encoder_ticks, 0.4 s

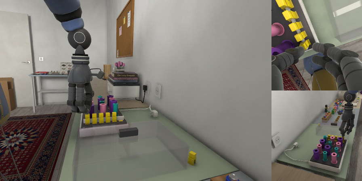R joints 134 41 -120 136 -67 22 -63, 537 -183 114, 1 1 -100, -44 -90 -2, 17, tips 0 -40 176, 15 -1 170, -15 -1 170. Torso joints 503. Base. Camera 556 -749 301, 32 93 -18, 95 -32 4
3573,2515,681,3596,1289,2301,1332,17,0,-40,176,15,-1,170,-15,-1,170,503,0,0,2048

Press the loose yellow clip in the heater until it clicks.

3559,2512,675,3597,1285,2289,1334,17,0,-40,176,15,-1,170,-15,-1,170,503,0,0,2048
